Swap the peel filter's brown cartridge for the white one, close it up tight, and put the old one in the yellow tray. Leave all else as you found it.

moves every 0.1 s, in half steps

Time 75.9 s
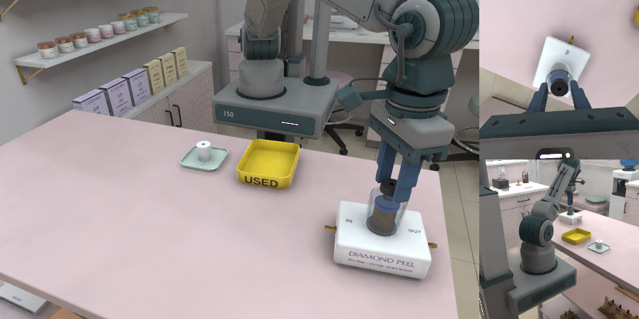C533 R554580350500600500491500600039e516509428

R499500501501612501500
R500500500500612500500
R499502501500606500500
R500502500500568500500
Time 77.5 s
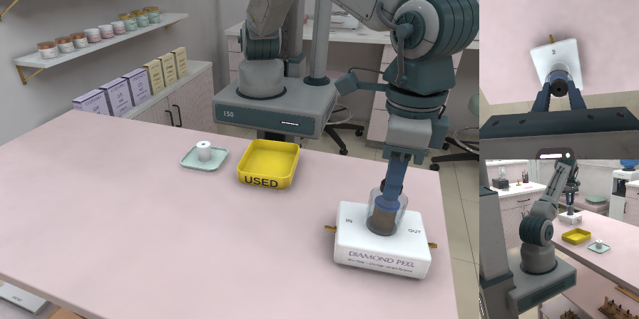C533 R554580350500600500531500595029e520507429

R501500501500390500500e475512490
R501500501500388500500
R500500500500388500500
R500500500500388500500
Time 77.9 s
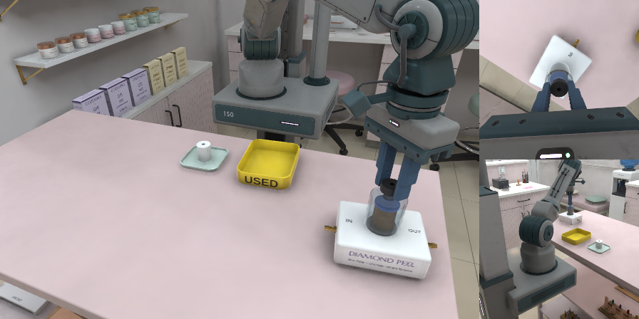C533 R554580350500600500454500589029e515510427

R500500500500388500500
R499498501500388500500
R499496501499388499500
R500496500499388499500
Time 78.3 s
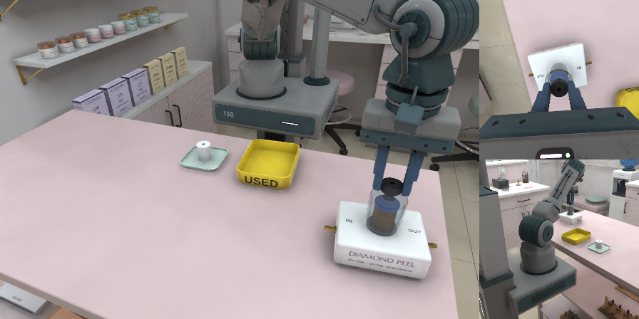C533 R554579350500600500404500529029e512512426

R500496500500394500500
R500496500500432500500
R499498501500472500500
hold
